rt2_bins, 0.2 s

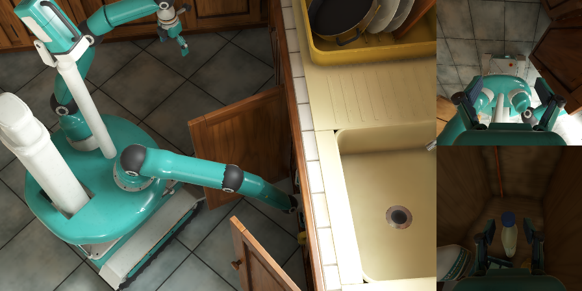R 542 -748 349, 80 -46 -38, -49 -87 0, 56. L 435 -53 824, 0 0 -100, 0 -100 0, 96. Camera -348 -1141 2274, 34 40 -85, 67 -74 -9

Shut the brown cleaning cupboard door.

0 108 144 144 130 132 126 108 128 128 128 128 128 128 0
